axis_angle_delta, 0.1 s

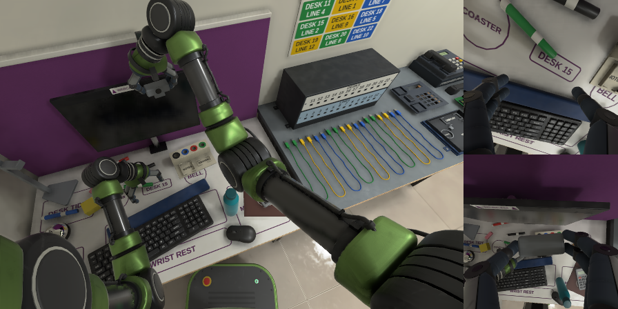R 621 227 1172, 35 18 -92, 47 -88 0, 64, tips 0 -40 145, 12 41 147, -12 41 147. L 441 326 829, 0 0 -100, 70 -72 0, 100, tips 0 60 146, 12 -58 146, -12 -58 146. Base. Head 0 57. Camera 104 2 1597, 54 0 -84, 0 -100 0

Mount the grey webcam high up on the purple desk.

right position: 0.7 7.1 2.7; rotation: 0.08 0.01 -1.00 5.0; gripper: 5.0; thumb: 0.0 1.7 -0.3; index: 0.0 -1.5 -0.2; middle: 0.0 -1.5 -0.2
left position: 0.0 0.0 0.0; thumb: 0.0 0.0 0.0; index: 0.0 0.0 0.0; middle: 0.0 0.0 0.0
base: 0.0 0.0 0.0
head: 0.1 0.0
